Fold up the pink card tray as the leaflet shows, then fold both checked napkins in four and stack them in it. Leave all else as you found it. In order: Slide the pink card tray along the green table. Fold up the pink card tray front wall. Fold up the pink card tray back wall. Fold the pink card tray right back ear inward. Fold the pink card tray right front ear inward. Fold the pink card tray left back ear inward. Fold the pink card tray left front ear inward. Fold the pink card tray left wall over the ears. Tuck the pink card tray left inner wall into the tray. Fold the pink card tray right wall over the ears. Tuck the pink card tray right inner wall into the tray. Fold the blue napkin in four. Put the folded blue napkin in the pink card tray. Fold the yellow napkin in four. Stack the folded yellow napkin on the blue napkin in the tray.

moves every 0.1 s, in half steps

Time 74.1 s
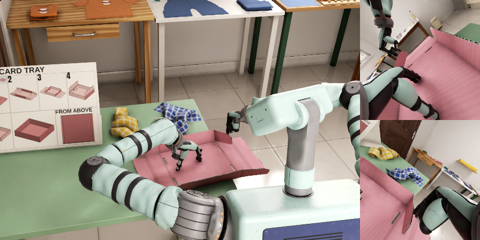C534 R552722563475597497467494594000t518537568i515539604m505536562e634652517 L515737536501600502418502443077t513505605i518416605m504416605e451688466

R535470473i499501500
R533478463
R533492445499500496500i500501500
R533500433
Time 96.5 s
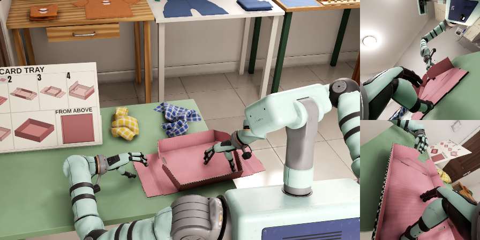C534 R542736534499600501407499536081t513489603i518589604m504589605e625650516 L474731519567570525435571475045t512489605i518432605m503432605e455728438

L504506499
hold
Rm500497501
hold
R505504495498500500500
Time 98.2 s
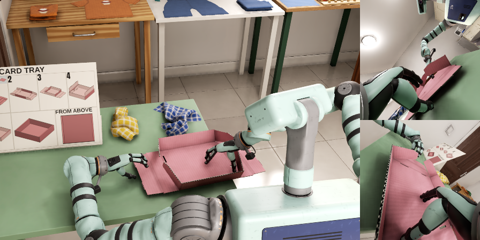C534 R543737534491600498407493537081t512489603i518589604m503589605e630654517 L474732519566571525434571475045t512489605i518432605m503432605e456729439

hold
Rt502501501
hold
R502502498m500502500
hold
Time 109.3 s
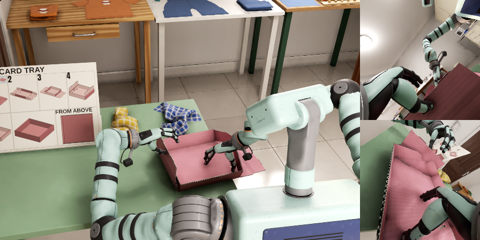C534 R543737534498600501407498536081t512493603i518589604m503591605e625651516 L499712528566571524433570476045t512489604i518432605m503432605e458727449

Rm500503500 L521498509500500502500
L523500509499500504500
L523504509497500506500
Rt500501500m500503501 L521506509497500508500
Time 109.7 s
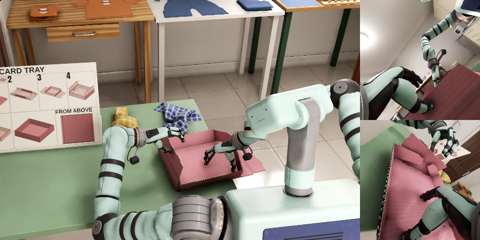C534 R543737534498600501407498536081t512493602i518589604m503591605e625651516 L504713530563574523430567475044t512489604i518432605m503432605e459727452

Rm500502501 L519510509497500508500
L515508506497500506500
L508504503
Lt501500500
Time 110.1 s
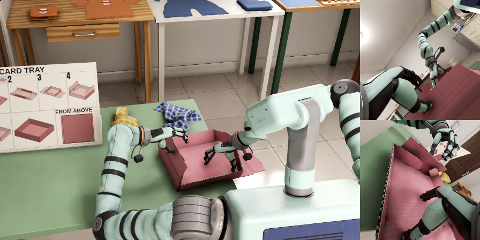C534 R543737534498600501407498536081t512493602i518589604m503591605e625651516 L506714531560577522427564474043t512488604i518432605m503432605e459726453

L502502502t501501501
Rt500501501m500501501
hold
Rt501501500 Lt502502500
Rt501501500
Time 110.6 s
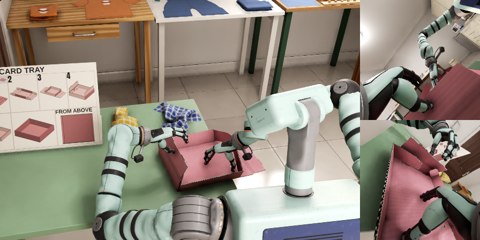C534 R543737534498600501407498536081t513493603i518589604m503590605e625651516 L506714531560577522427564474044t512488605i518432605m503432605e459726453

hold
Rm500501501
Lt501501500
hold
Rm500500501
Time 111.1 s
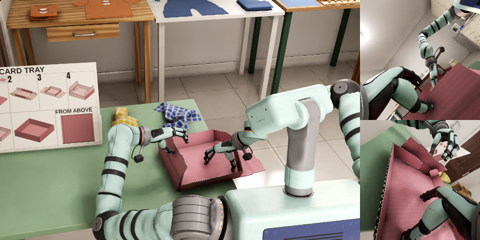C534 R543737534498600501407498536081t513493603i518589604m504591605e625651516 L506714531560577522427564474045t513490604i518432605m503432605e459726453

Rt501501500
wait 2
Rm500500502
hold
Rm500499502
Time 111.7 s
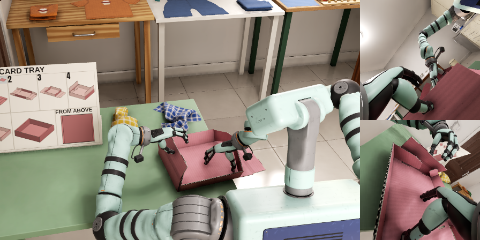C534 R543737534498600502407497536081t513493602i518589604m504590605e625651516 L506714531560577522427564474046t513490604i518432605m503432605e459726453

Rt501501500
Rm499499501
hold
Lt501500500
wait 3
Rt502501501m499498501
hold
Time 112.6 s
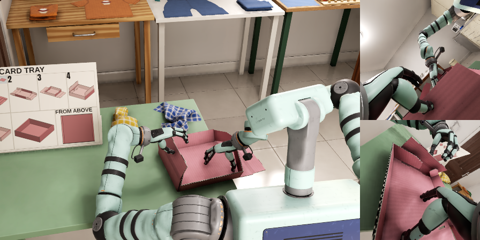C534 R543737534498600501407497536081t513492602i518589604m503590605e625652516 L506714531560577522427564474045t513490604i518432605m503432605e459726453

hold
Lt501500500
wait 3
R504520497m500498501
Lt501499501
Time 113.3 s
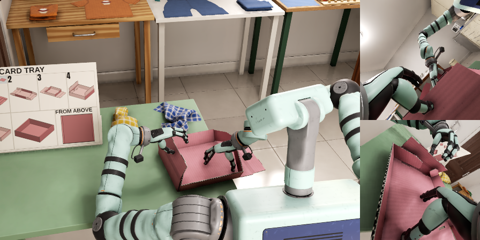C534 R543737534498600501407498536081t513492603i518589604m503590605e625651516 L506714531560577522427564474045t513490604i518432605m503432605e459726453

hold
hold
R506518497
Lt501500500
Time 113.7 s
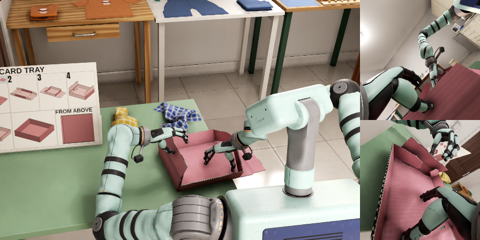C534 R543737534498600501407498536081t513493603i518589604m503590605e625651516 L506714531560577522427564474044t513489605i518432605m503432605e459726453

Rm500498502
Rt502501500
hold
Lt501501500
hold
Rm500497502
Lt501501499
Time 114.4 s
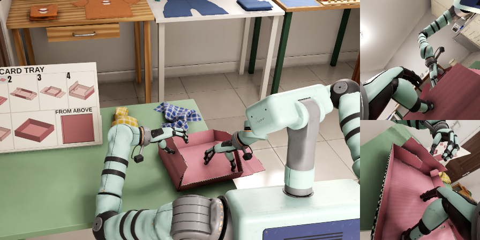C534 R543737534498600501407498536081t513493603i518589604m504590605e625651516 L506714531560577522427564474045t513489605i518432605m503432605e459726453

hold
hold
hold
hold
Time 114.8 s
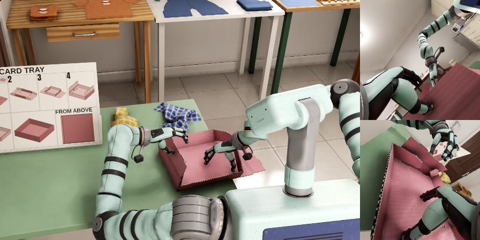C534 R543737534498600501407498536081t513493603i518589604m504590605e625651516 L506714531560577522427564474046t513490604i518432605m503432605e459726453

Rm500496502 Lt500500501
hold
Lt500499501
hold
hold
Rm499496502
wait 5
Rm500495501
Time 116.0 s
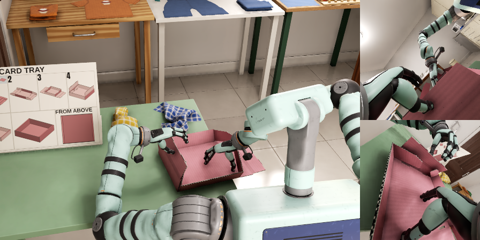C534 R543737534498600501407497536081t513493603i518589604m503590605e625651516 L506714531560577522427564474045t513489605i518432605m503432605e459726453

hold
hold
hold
Lt500500499
hold
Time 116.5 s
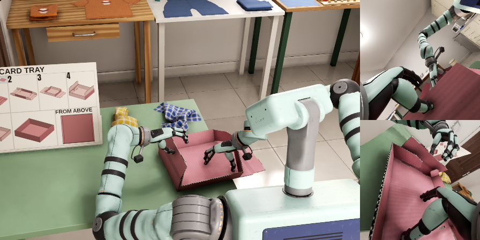C534 R543737534498600501407498536081t513493603i518589604m503590605e625651516 L506714531560577522428564474045t513489605i518432605m503432605e459726453

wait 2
Rm499495502
Lt500500501
Rm500495503
hold
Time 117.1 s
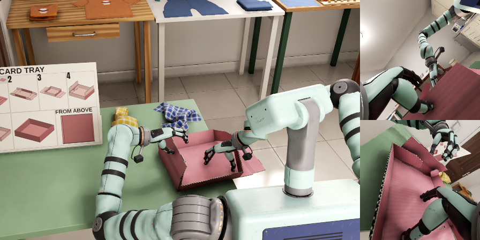C534 R543737534498600501407498536081t513493603i518589604m503590605e625651516 L506714531560577522428564474045t513490604i518432605m503432605e459726453

hold
Rm500494502 Lt501499500
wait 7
Rm499494502
hold
Lt500498500i500502500m500502500
Rt501501500m499494501 L502502502498500502500t500495500i500505500m500505500
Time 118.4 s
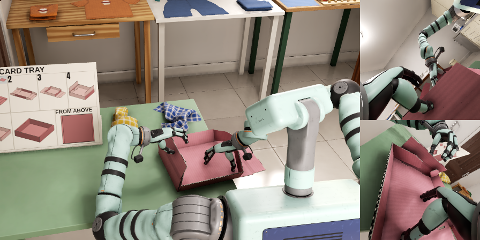C534 R543737534498600502407497536081t513492603i518589604m503590605e625651516 L506714531560577522428564474045t513489604i518432605m503432605e459726453

L502502502497500506500m500505500
L502502502497500508500t500495500i500505500m500505500
L504500501497500508500t500496500i500504500m500505500
L504498501497500508500t500496500i500504500m500505500
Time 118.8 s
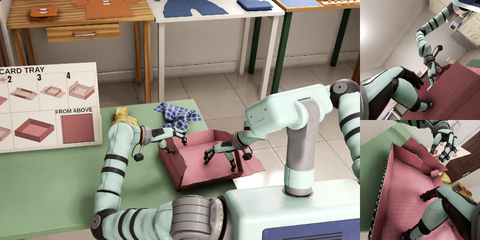C534 R542737534498600501407498536081t513492602i518589604m503590605e625651516 L506715531555581520424559473035t513486605i518438605m504439605e458724454

L502498502497500508500t500495500i500504500m500505500
L502500500497500508500i500504500m500505500
Rm500494502 L502500500497500510500t500499500i500504500m500505500
L502498500495500511500i500504500m500505500
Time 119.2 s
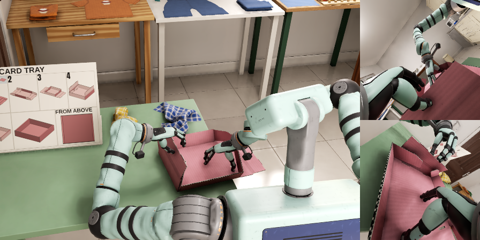C534 R542737534498600501407498536081t513492602i518589604m503590605e625651516 L506715531550584519420553471028t513484605i518443605m504444605e456721454

Rm500494503 L502496500495500509500i500504500m500505500
L500498500497500508500i500504500m500505500
L500498500497500508500i500504500m500505500
L500498502497500508500i500504500m500505500
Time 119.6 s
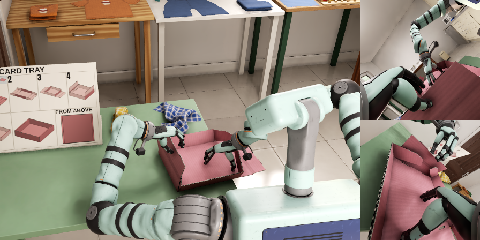C534 R543737534498600502407497536081t513492602i518589604m503590605e625651516 L505715530543589516416546470024t513485605i518448605m504451605e455718455

L500498502495500511500i500505500m500505500
L500498500495500511500i500505500m500506500
L500500500497500508500i500505500
L500500500497500508500i500505500
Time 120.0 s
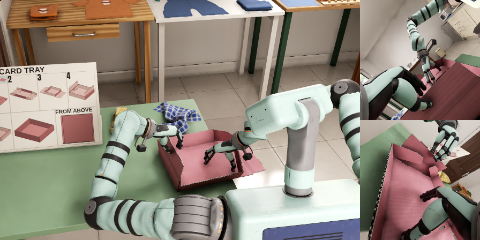C534 R543737534498600502407497536081t513492602i518589604m504590605e625652516 L505715530537592514413539469018t513486605i518453605m504457606e454715456

L500498500497500508500t500494499i500504500m500501499
L502498502497500506500t500489498i500503498m500502498
Lm500502499
Rm500494502 Lt500490499i500502499m500503500
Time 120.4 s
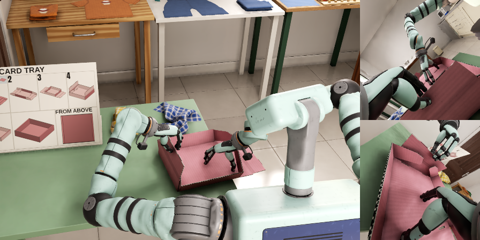C534 R543737534497600502407497536081t513492602i518589604m504590605e625652516 L504715530532594512411534468009t513480604i517458604m504460604e453713457

Li500501500m500502500
Lt500493499i500502500m500502500
Lt500493499i500502500m500503500
Rm499494501 Li500502500m500503499
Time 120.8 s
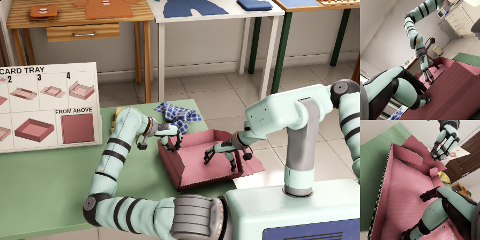C534 R543737534497600502407497536081t514492602i518589604m504590605e625652516 L504715530532594512411534468004t513477604i518460604m503461605e453713457

Lt501492498i500503499m500504498
Lt501490498i499504499
Lt501489498i499504499m501504498
Lt501488497i499505498
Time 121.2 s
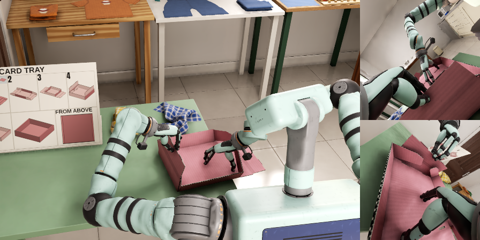C534 R542737534498600501407498536081t513492602i518589604m503590605e625651516 L504715530532594512411534468003t513476604i517461605m503462605e453712457

Lt501487496i500506497m501505497
Lt501486496i500506497
Rm500494502 Lt501486496i499507497m501506497
Lt501485496
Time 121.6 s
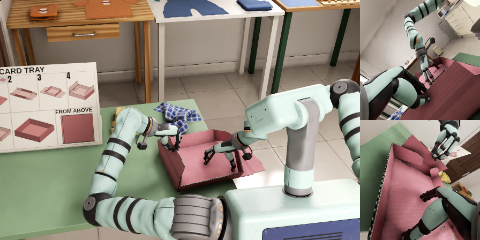C534 R542737534498600501407498536081t513492602i518589604m503590605e625651516 L504715530532594512411534468002t513476604i518461604m503462605e453712457

Rm500494503 Lt501484495i499508496m501507496
Lt501483495i500509496
Lt501481494
hold
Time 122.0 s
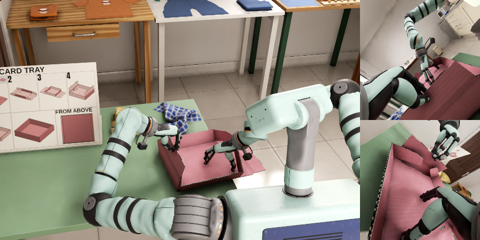C534 R543737534498600502407497536081t513492602i518589604m503590605e625652516 L504715530532594512411534468001t513476604i517462604m502463605e453712457

Lt502479493i499510495m502507495
hold
Lt502478492i499511494m502508495
Lt502477491i499512494
Lt502476490m501509494
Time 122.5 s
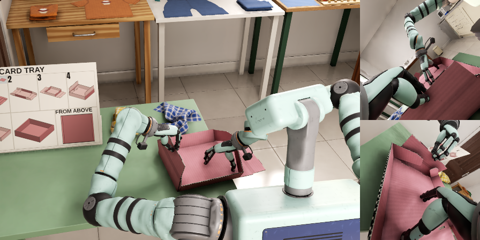C534 R543737534498600502407497536081t513492602i518589604m503590605e625652516 L504715530532594512411534468000t513475604i517462604m503463605e453712457

Lt502476490i499513493
Rm500495502 Lt502475490i498514492m501510493
hold
Lt503473489i498515492m501511493
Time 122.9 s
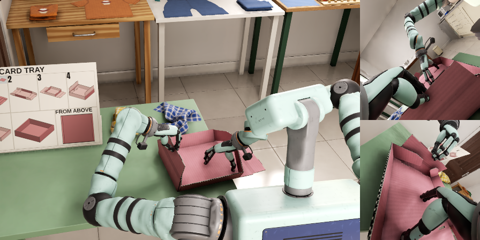C534 R543737534498600502407497536081t513492602i518589604m504590605e625652516 L504715530532594512411534468000t513474604i518462604m504463605e453712457

hold
Lt503471487i498516491
hold
Lt504470486i498517490m502512492
Lt504469485i498518489
Rm499495501
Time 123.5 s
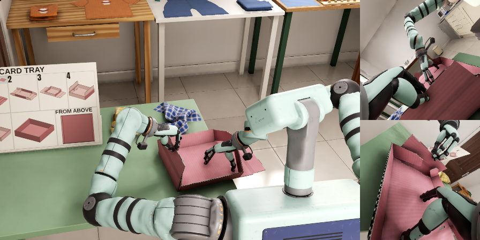C534 R543737534498600502407497536081t513492602i518589604m504590605e625652516 L504715530532594512411534468000t513474604i517462604m503463605e453712457

Lt504468484i498519489m502513491
hold
Lt504467484i498520488
Rm500495502
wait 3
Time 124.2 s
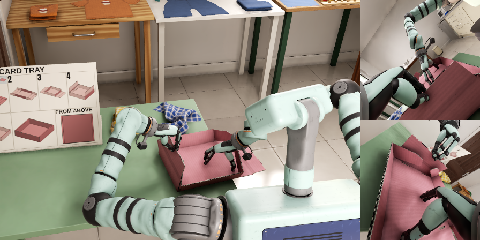C534 R543737534498600501407498536081t513492602i518589604m503590605e625651516 L504715530532594512411534468000t513474604i517462604m503463605e453712457

Rt502502500
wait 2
Rt502501500m500494503
hold
Lm502514490
hold
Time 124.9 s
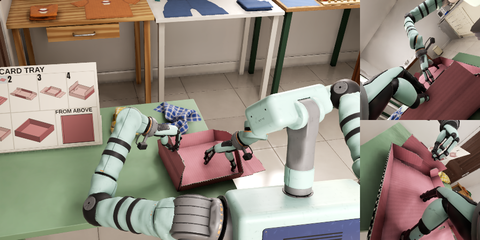C534 R543737534497600502407497536081t514492602i518589604m504590605e625652516 L504715530531594512411534468000t513474604i517462604m503463605e453712457

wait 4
Rm499495502
hold
hold
hold
Rt501501500m499495501
hold
hold
Rt500502501
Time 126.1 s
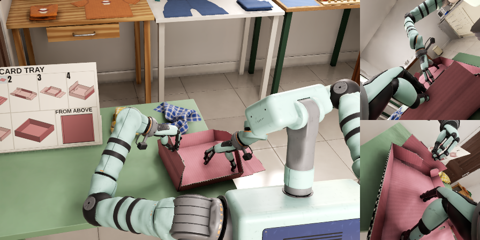C534 R542737534498600501407497536081t514492602i518589604m503590605e625652516 L504715530532594512411534468000t513474604i517462604m503463605e453712457

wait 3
Rm500495502
hold
Rt501501500
Rm500495503
hold
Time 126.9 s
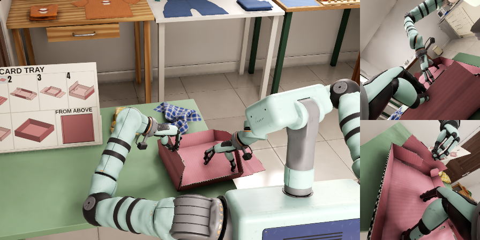C534 R543737534498600501407498536081t513493602i518589604m503590605e625651516 L504715530532594512411534468000t513474604i517462604m503463605e453712457

hold
Rm500495502
hold
hold
hold
hold
Li498519488m502515489
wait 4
Rt500501500m500496501
hold
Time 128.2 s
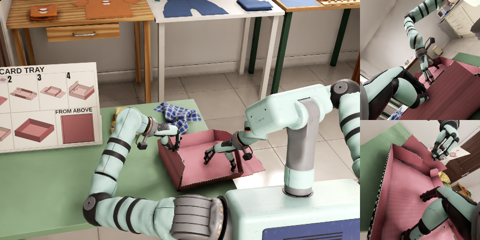C534 R543737534497600502407497536081t514492602i518589604m504590605e625652516 L504715530531594512411534468000t513474604i517462604m504463605e453712457

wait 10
Rm500495502
hold
L504500499500500500500
L504500501497500508500
